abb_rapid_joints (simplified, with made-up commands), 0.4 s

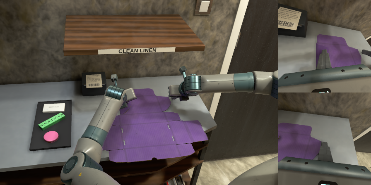R joints 83 36 -98 92 -139 68 -94, 808 -246 29, 65 -16 -74, -26 -96 -3, 0. L joints 60 13 -54 70 46 -55 38, 863 -8 24, 60 -44 -67, -23 -90 38, 0. Torso joints 666. Base. Camera -70 409 827, 72 -37 -59, -42 -90 6
T_ROB_R: MoveAbsJ [83.1,35.9,-97.7,92.0,-139.0,68.5,-94.2], v10, fine, tool0;
T_ROB_R: g_MoveTo 0.0;
T_ROB_L: MoveAbsJ [59.7,13.2,-54.0,69.8,46.1,-55.1,38.4], v10, fine, tool0;
T_ROB_L: g_MoveTo 0.0;
Set_torso [666.4];
Set_base [0.0,0.0,0.0];

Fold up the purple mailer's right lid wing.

T_ROB_R: MoveAbsJ [81.7,34.9,-97.0,90.8,-139.8,66.6,-92.7], v40, fine, tool0;
T_ROB_R: g_MoveTo 0.1;
T_ROB_L: MoveAbsJ [59.6,12.6,-54.5,67.7,46.6,-55.1,37.4], v30, fine, tool0;
Set_torso [665.6];
Set_base [-0.1,-0.2,-0.1];
